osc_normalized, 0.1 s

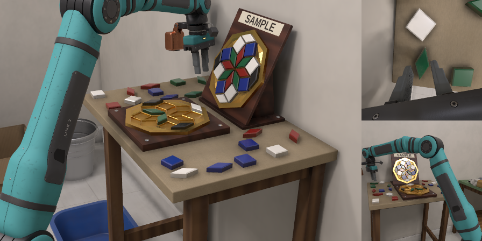R 797 436 47, 5 -14 -99, -94 -34 0, 31. Camera -67 -995 579, 44 80 -40, 88 -48 1

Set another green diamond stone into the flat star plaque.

[-0.001, -0.004, -0.031, 0.000, 0.000, 0.000, 0.44]
